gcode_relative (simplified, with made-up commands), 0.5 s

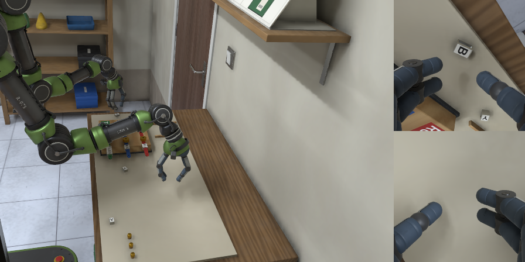R 600 -206 127, -12 -17 -98, -96 28 7, 35, tips 0 -27 146, 12 26 147, -12 25 147. L 474 464 74, 9 -20 -97, 71 70 -8, 35, tips 0 27 145, 12 -25 146, -12 -25 146. Base. Camera 320 -1244 957, 28 82 -51, 96 -27 10

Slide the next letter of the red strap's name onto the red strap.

T1 G91 G1 X0.0 Y0.0 Z0.0 A0.0 B0.0 C0.0 S35.1
T2 G91 G1 X-0.4 Y-1.0 Z-20.6 A0.0 B0.0 C-0.5 S34.2
